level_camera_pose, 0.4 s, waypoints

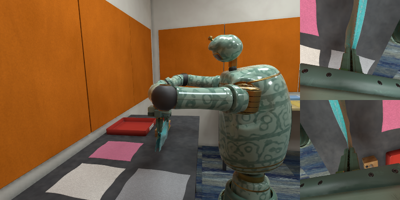R 85 322 1150, -6 100 2, -96 -6 28, 2. L 34 322 966, -4 100 3, 95 5 -30, 2. Base. Camera 493, -1 17 99, 100 5 0
R521580537494600502404494528002 L508581491496600503595505470002 B500500500

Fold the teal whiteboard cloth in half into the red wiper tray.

R510574540486599504405485526002 L498574494487599504595513471001
